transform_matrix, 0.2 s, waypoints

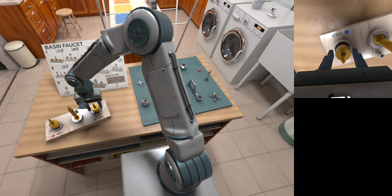R 425 330 78, 0 0 -100, -6 100 0, 49. Base. Camera -4 136 682, 58 -11 -80, -19 -98 0
matrix: -0.998 -0.065 -0.002 0.425 -0.065 0.998 -0.003 0.330 0.002 -0.003 -1.000 0.078; gripper: 0.049
base: 0.000 0.000 0.000

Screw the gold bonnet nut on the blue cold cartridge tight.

matrix: -0.938 -0.348 -0.002 0.425 -0.348 0.938 0.005 0.330 0.000 0.006 -1.000 0.077; gripper: 0.000
base: 0.000 0.000 -0.001
